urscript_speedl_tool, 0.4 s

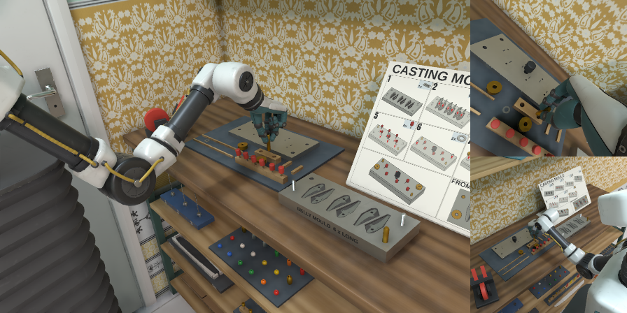R 40 438 887, 3 100 3, 69 -4 73, 1, tips 15 39 125, 24 53 126, 7 55 126, -10 41 61, -22 40 55. Base. Camera 522, -5 48 87, 99 10 0

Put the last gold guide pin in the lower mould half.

speedl(in_tool([-0.217, -0.051, -0.020, 0.00, -0.02, 0.75]), a=5)
rq_move(255)
set_thumb([0.000, 0.000, 0.000])
set_index([0.000, 0.000, 0.000])
set_middle([0.000, 0.000, 0.000])
set_ring([0.000, 0.000, 0.000])
set_little([0.000, 0.000, 0.000])
set_base([0.000, 0.000, 0.000])
